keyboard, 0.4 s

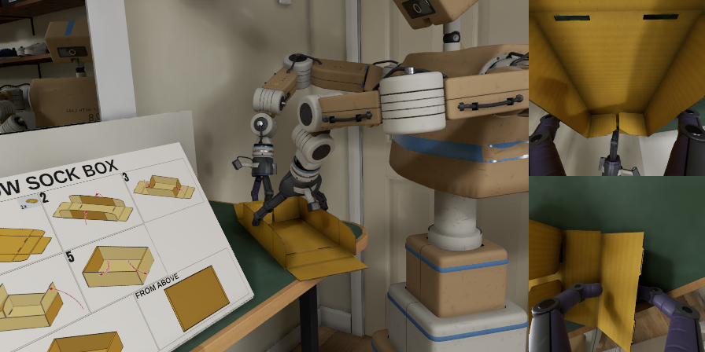R -30 371 1270, -9 96 -27, -35 22 91, 36, tips 0 -27 130, 0 26 131. L 42 328 1055, -19 82 54, -94 0 -34, 126, tips 0 85 139, 0 -81 140. Base. Camera 379, -1 21 98, 100 6 0

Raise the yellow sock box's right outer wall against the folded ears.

R> d12 r38 s36 k3 q1 l1 L> s1 index 0 1 1
